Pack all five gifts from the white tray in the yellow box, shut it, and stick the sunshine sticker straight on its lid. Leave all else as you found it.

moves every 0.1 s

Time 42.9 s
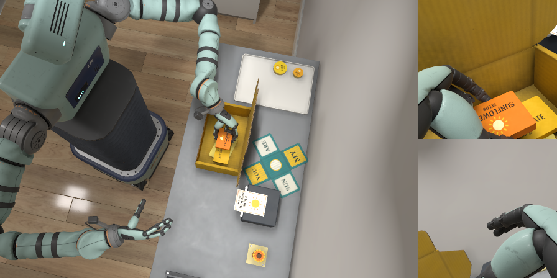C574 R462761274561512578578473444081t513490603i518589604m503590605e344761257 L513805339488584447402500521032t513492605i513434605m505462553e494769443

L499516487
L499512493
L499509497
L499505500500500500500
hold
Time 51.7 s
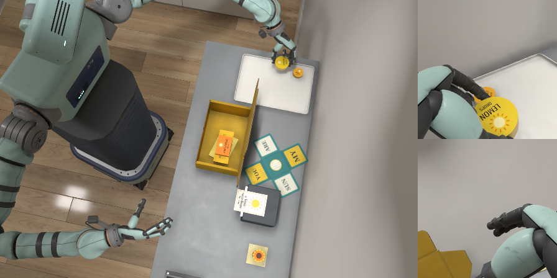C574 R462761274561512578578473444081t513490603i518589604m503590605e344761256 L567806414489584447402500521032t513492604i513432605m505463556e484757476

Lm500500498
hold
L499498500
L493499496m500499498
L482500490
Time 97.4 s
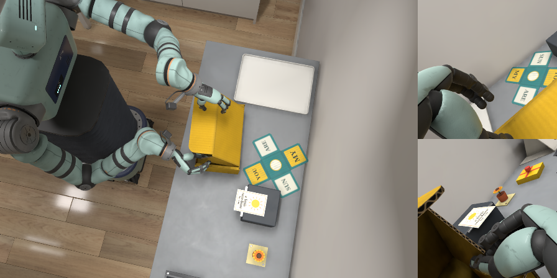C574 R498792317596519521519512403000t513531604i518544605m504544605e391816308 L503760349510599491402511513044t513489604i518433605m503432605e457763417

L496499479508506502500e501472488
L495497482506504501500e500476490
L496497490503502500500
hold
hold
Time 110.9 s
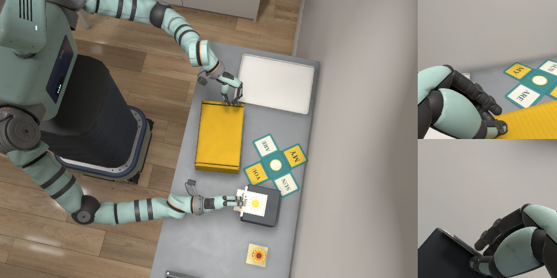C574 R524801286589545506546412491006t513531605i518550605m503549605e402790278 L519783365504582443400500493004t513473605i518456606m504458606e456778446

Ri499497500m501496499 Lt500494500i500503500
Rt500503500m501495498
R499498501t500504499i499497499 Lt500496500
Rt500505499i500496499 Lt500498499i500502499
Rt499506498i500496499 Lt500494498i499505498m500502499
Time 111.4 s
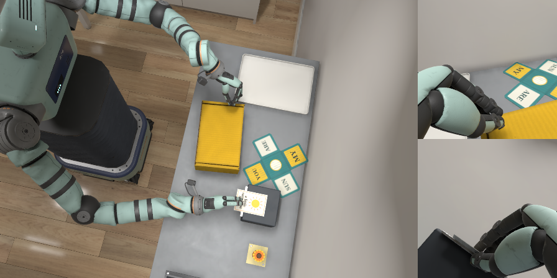C574 R523801286589545506546411491001t514534604i518547605m504548606e402789278 L519783365504582443400500493000t513467605i518458606m504458605e456778446

Rt499506498 Lt501490496i499507497m500503498
Rt499505498i500496499 Lt500495499i500503499m500501500
R499496501 Lt501496499
R500491501
R501485501t499500500i499497499
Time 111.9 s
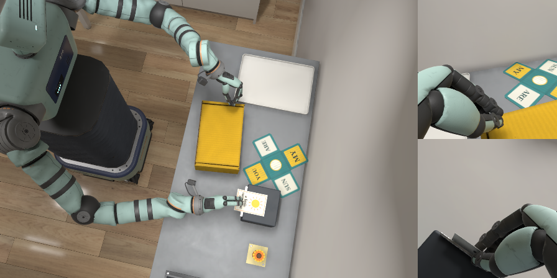C574 R524800286589545506546412491000t513535604i518546605m504547605e402789277 L519783365504582443400500493000t513466604i518458605m504459605e456778446

R501480501t498499500 Li499503499
R500478501i499496498m500497499
R500476501t498499500
R499473501t499501500m500497499
R499470501t500503499
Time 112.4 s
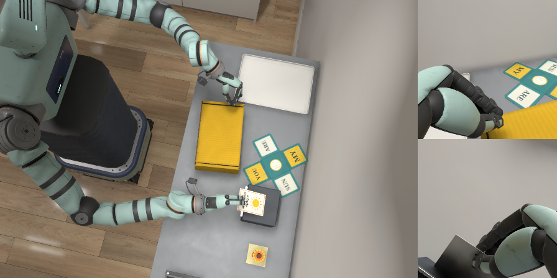C574 R525789286589545506546412491000t511532604i517543604m504544604e402788276 L519783365504582443400500493000t513466604i518458605m504459605e456778446

R499468502
R499468502
R499474502
R498486502
hold
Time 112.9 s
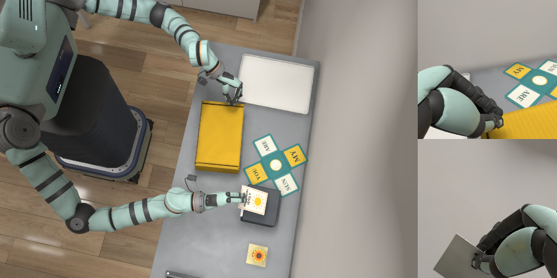C574 R525776286589546506546412491000t511533604i517543604m504543604e403778270 L519783365504582443400500493000t513466604i518458605m504459605e456778446

hold
R495498514 Lt500497499i500503499
R490498528500499500500
R487497539500497500500e500498499
R485497547500496500500e502500501
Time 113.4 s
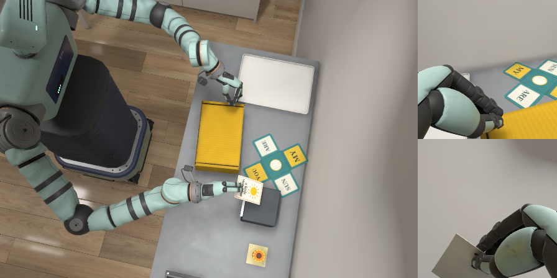C574 R521776296589546508546412492000t511533604i517543604m504543604e402777269 L519783365504582443400500493000t512466604i518458605m504459605e456778446

R484498550499497500500e504503505
R484498550499497500500e506506507
R483498551500496500500e508507510
R483499550500496500500e509509512
R484497550500497500500e511509515
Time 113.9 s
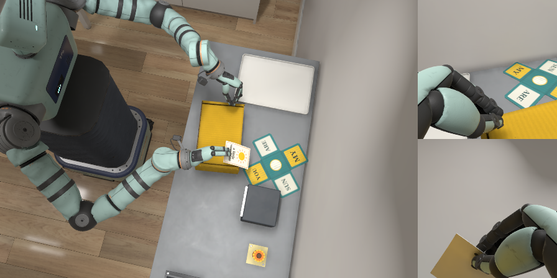C574 R513776324588546513547412495000t511533604i517543604m504543604e405780273 L519783365504582443400500493000t512466604i518458605m504459605e456778446

R484499549500497500500e511511517
R486503541500497500500e508512516
R488509530500498500500e505512513
R491513516
R493516506
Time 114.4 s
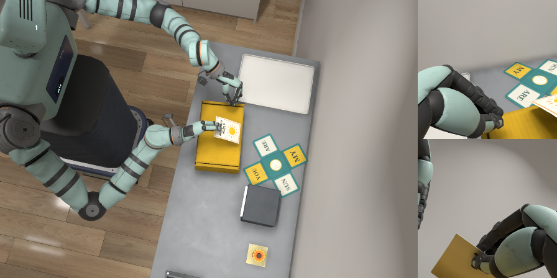C574 R506780343587546516547412497000t511533604i517543604m504543604e408787280 L519783365504582443400500493000t512466604i518458605m504459605e456778446

R493515501
R493513500
R492511501
R492510501
R493510501
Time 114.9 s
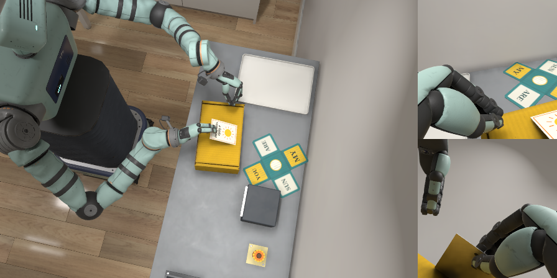C574 R502788343587546516547412497000t511533604i517543604m504543604e403792281 L519783365504582443400500493000t512466604i518458605m504459605e456778446

R494509501
R495508501
R495506501e498500499
Re500498499
hold
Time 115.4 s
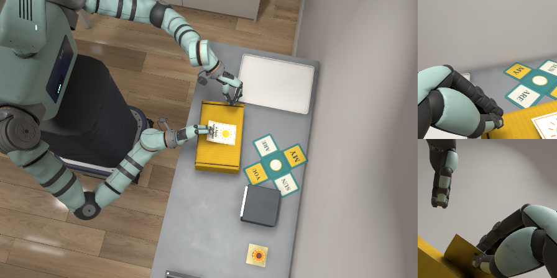C574 R500792343587546516547412497000t511533604i517543604m504543604e401794281 L519783365504582443400500493000t512466604i518458605m504459605e456778446

hold
hold
L498501489
R499498500 L496504477
L496506469
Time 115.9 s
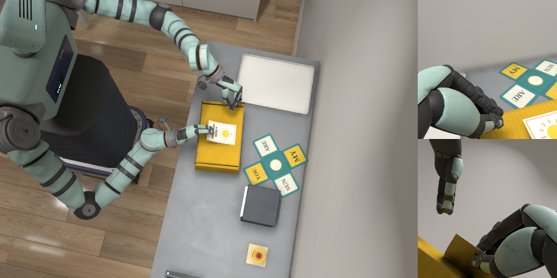C574 R500792343587546516547412497000t511533604i517543604m504543604e401794281 L518784360504582443400500493000t512466604i518458605m504459605e456778442

L496507465
L495508463500499500500
L495509466
L496511475
L497513485e498500489
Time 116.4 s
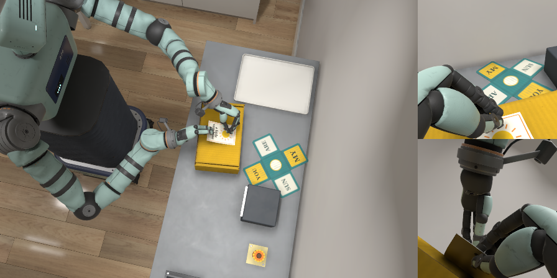C574 R500792343587546516547412497000t511533604i517543604m504543604e401794281 L517790342504582443400499492000t512466604i518458605m504459605e455777427

L498513494
L499512500
R499498500 L499509502
L499506502
L499505501
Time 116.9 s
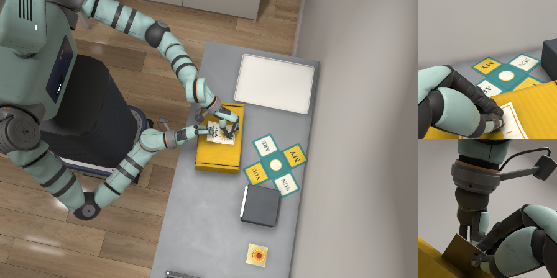C574 R500792343587546516547412497000t512533604i517543604m504543604e401794281 L517795340504582442400500492000t512466604i518458605m504461604e454778426

R499499501
hold
hold
hold
hold
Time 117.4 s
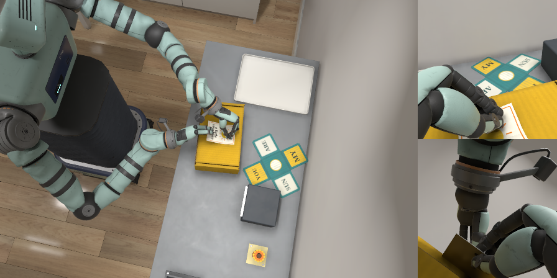C574 R500792343587546516547412497000t512533604i517543604m504543604e401794281 L517795340504582442400500492000t512466604i518458605m504461603e454778426

hold
R500499500
hold
hold
Rt500502500i500500501
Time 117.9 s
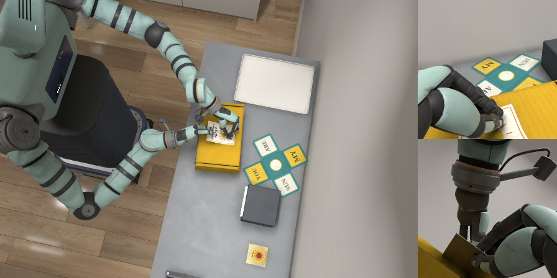C574 R500792343587546516547412497000t512533604i517543604m504543604e401794281 L517795340504582442400500492000t512466604i518458605m504461603e454778426

Rt500501500i501500500m500499500
Rt500499500i500500499m500501500
R500498501t500498500i500501499m500502500
Rt500498500i500502500m500503500
Rt500497500i500503500m500503500
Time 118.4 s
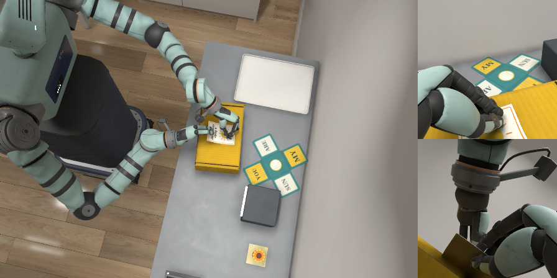C574 R500792343587546516547412497001t512531605i517544604m504545604e401794281 L517795340504582443400500492000t512466604i518458605m504461603e454778426

Rt500494500i500507501m500507501
Rt501492500i500507501m500508501
Rt501492500i500507501
hold
Rt501497499m500502500
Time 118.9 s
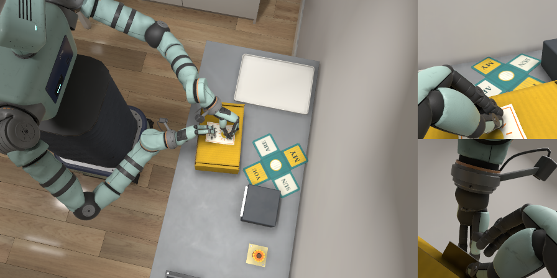C574 R500792343587546516547412497019t512522605i517553605m504553605e401794281 L517795340504582443400500492000t512466604i518458605m504461603e454778426

hold
hold
Rt501501500
Rt502501500i500501500
Rt502502500
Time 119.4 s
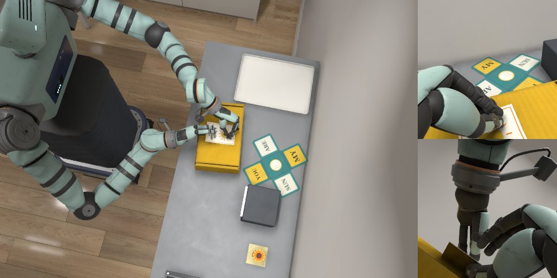C574 R500792343587546516547412497021t512521604i517554605m504555605e401794281 L517795340504582443400500492000t512466604i518458605m504461603e454778426

hold
R497498501t501502501
R496498501
R496499501t499501500
R496499501t499501500
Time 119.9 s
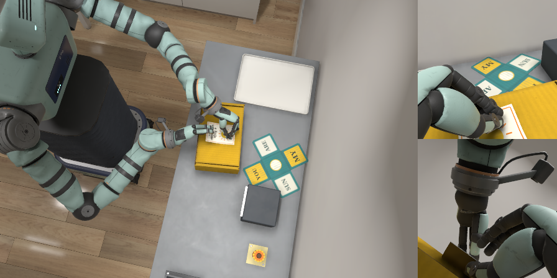C574 R499792343587546516547412497019t513523604i517555605m504555605e401794281 L517795340504582443400500492000t512466604i518458605m504461603e454778426

R495498501
R494498501
R494498501
R495498501
R497498501
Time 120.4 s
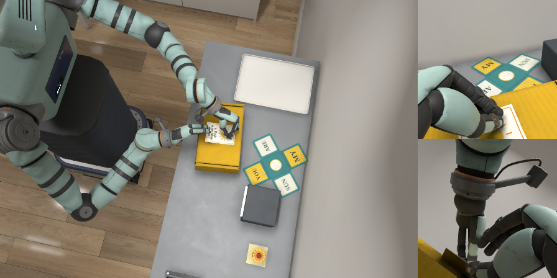C574 R496792344587546516547412497018t513524605i517555605m504555605e399795280 L517795340504582443400500492000t512466604i518458605m504461603e454778426

hold
hold
R495494489500499501500t500497500i500503500m500504500 L498498502
R491489478501499502500t500491500i500509500m500509500 L497493502
R489486471501499503500t500486500i500514500m500514500e486479474 L491489502
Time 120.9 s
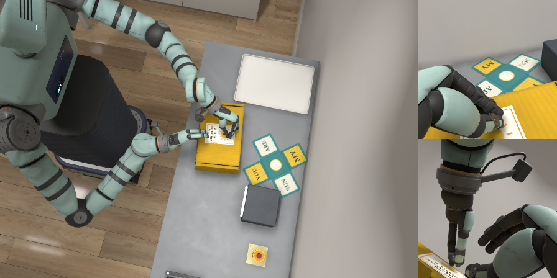C574 R494789337586548518549413497029t513519605i517560605m504560605e396793275 L516794340504582443400500492000t512466604i518458605m504460605e454778426

R487485468501499504500t500483500i500517500m500516500e484474472 L483489503
R486484468502499504500t500482500i500518500m500518500e481474473 L480495503
R487484468502499503500e480474476 L481501503
R488485468501499503500e479472477 L489506502
R488485468501499504500 L496509501
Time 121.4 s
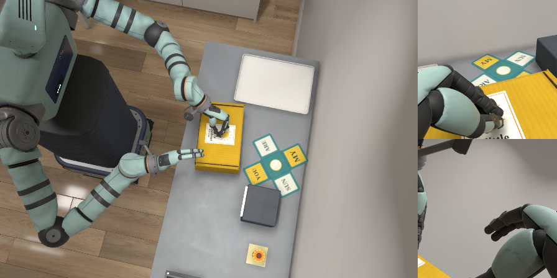C574 R487782319582553521555417495069t513499605i517580605m504580605e385777261 L508794341504582443400500492000t512466604i518458605m504460605e453782429

R488485468501499504500 L499509501
R488485468501499504500t500499500 L499504501
R488485468502499504500 L499498502
R488485469502499503500e477470490 L498493502
R490487475501500502500 L492489502
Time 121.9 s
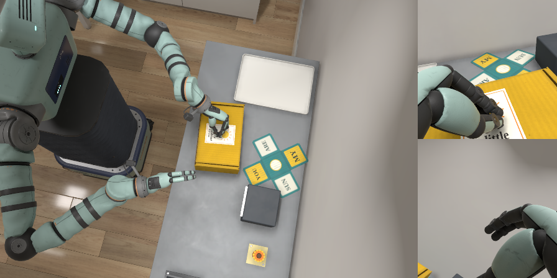C574 R480774301578558524561421494070t513498605i517581605m504581605e371760252 L508794341504582443400500492000t512466604i518458605m504459605e453783429

R493491482500500502500 L484489503
R496494491 L481495503
R498497498 L482501503
R499499501500500500500 L489507502
L496509501
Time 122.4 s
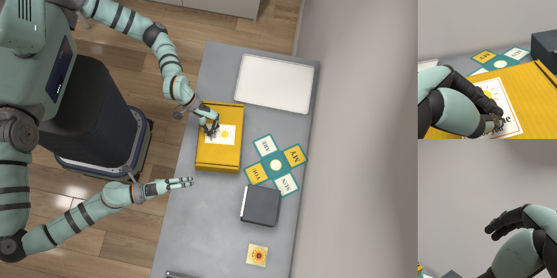C574 R479773297577559525562422494071t513498605i517581605m504581605e367756251 L500794342504582443400500492000t512466604i518458605m504459605e451786431

L498508501
L499505501
L499502501
L499500501e503497501
L500493501
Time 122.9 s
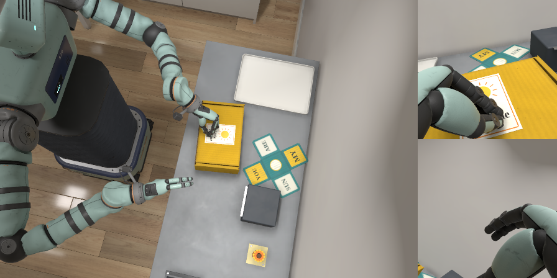C574 R479773297577559525562422494071t513498605i517581605m504581605e367756251 L500796342504582443400500492000t512466604i518458605m504460605e451787431

R500498501 L500486502
L498479506
L497477511
L496480518
L496484524
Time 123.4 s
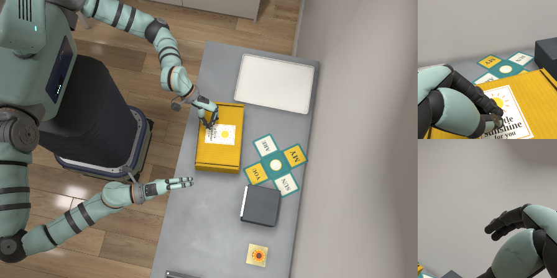C574 R479773297577559525562422494071t513498605i517581605m504581605e367756251 L499786347504582443400500492000t512466604i518458605m504459605e452784433

L496487524
L497489521
L498493513
hold
hold
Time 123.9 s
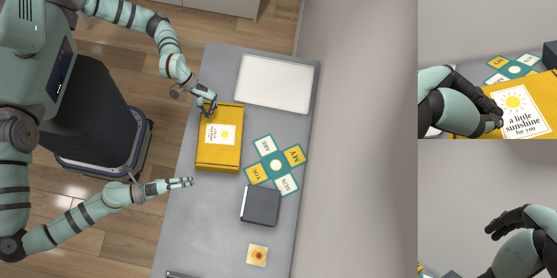C574 R479773297577559525562422494071t513498605i517581605m504581605e367756251 L498783354504582443400500492000t512466604i518458605m504459605e453785439

hold
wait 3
L500498502
hold
hold
hold
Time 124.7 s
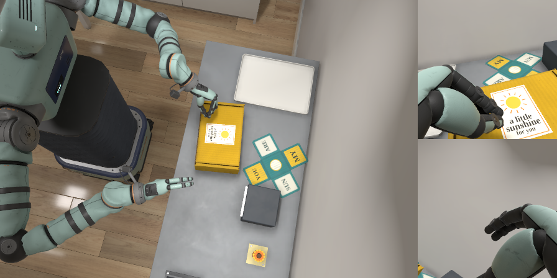C574 R479773297577559525562422494071t513498605i517581605m504581605e367756251 L499782354504582443400500492000t512466604i518458605m504459605e453785439

L496496511500500498500t501500500i500499500m500497501
L493493522501501496500t500514502i501484503m499486503
L491491529501501495500t500529501i502469502m500470502
L491491532501501494500t500533500i500466500m500469500e497502529
L491491533502501494500
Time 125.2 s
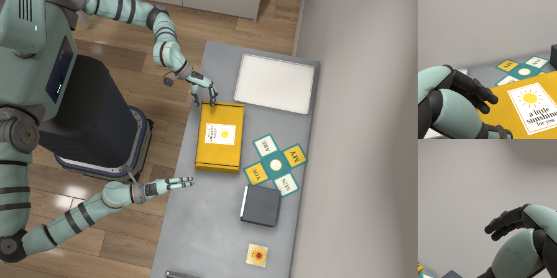C574 R479773297577559525562422494071t513498605i517581605m504581605e367756251 L495780366510582444400507494044t513489606i519432608m503434608e451786450

L490491533502501494500i498488497m500485497
L490491533502502494500t500505499m500492498
L490491533502502494500m500495499
L491490532502501495500
L491491531501501495500
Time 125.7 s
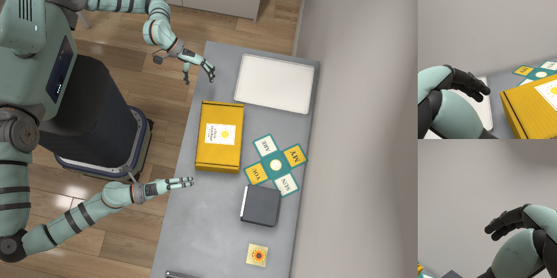C574 R479773297577559525562422494071t513498605i517581605m504581605e367756251 L491775383518583446402519497069t513502605i518420605m503419605e447787466

L492492527501501495500
L494494521501501496500
L496496512501500498500
hold
hold
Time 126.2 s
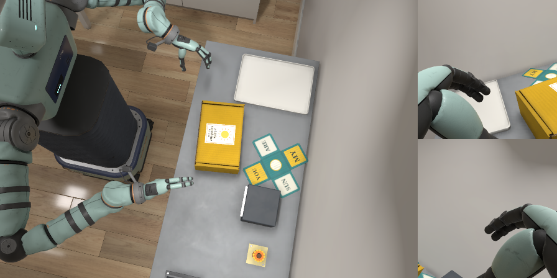C574 R479773297577559524562422494071t513498605i517581605m504581605e367756251 L488773392522582447403525498070t513502605i518420605m503419605e443786475

hold
hold
hold
hold
hold
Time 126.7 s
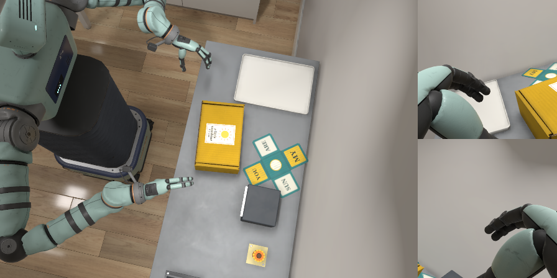C574 R479773297577559524562422494071t513498605i517581605m504581605e367756251 L488773392522582447403525498070t513502605i518420605m503419605e443786475

hold
hold
hold
hold
hold
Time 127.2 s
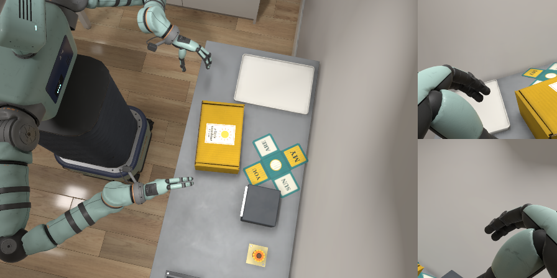C574 R479773297577559524562422494071t513498605i517581605m504581605e367756251 L488773392522582447403525498070t513502605i518420605m503419605e443786475

done
